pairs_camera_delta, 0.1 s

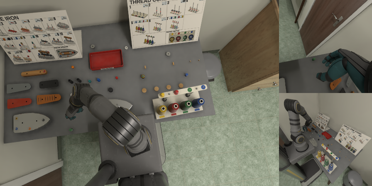R -308 102 918, 0 19 98, -78 61 -12, 33, tips 13 17 105, 18 62 106, 3 62 105. Base. Camera 1095, 0 -20 -98

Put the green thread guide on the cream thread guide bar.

position x=-47 y=+46 z=+27 rotation rx=-0.3 ry=-2.8 rz=-11.5 grip=+1 thumb thumb_x=+0 thumb_y=+0 thumb_z=+0 index index_x=+0 index_y=+1 index_z=+0 middle middle_x=+0 middle_y=+0 middle_z=+0 | base forward=+0 left=+0 turn_left=+0.0
